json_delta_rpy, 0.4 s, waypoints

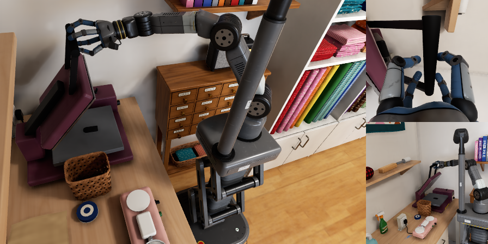R 299 568 514, 2 98 -18, 71 11 70, 45, tips 0 -25 123, 33 0 124, 0 33 124, -25 0 123. Camera -476 576 925, 61 -35 -71, -39 -91 12

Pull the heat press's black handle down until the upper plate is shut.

{"arm": {"position": {"x": -1.6, "y": -63.5, "z": -62.4}, "rotation": {"roll": -10.0, "pitch": 0.1, "yaw": 0.3}, "grip": 0.29, "thumb": {"thumb_x": 0.0, "thumb_y": 8.1, "thumb_z": 0.0}, "index": {"index_x": -1.5, "index_y": 0.0, "index_z": -1.0}, "middle": {"middle_x": 0.0, "middle_y": 0.2, "middle_z": -0.4}, "ring": {"ring_x": 9.2, "ring_y": 0.0, "ring_z": 0.0}}}
